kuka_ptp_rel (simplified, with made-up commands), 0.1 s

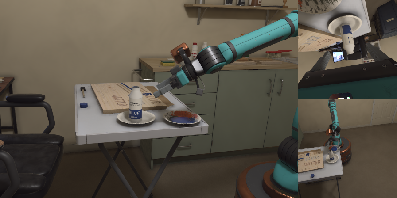R joints -1 -8 119 -53 24 64, 723 -62 133, 77 -31 -56, 38 93 0, 110. Camera 1026 919 413, -25 -92 -30, -97 25 3

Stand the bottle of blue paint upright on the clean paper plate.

PTP_REL {A1 -0.29, A2 -0.82, A3 -0.23, A4 1.35, A5 0.92, A6 -1.41}
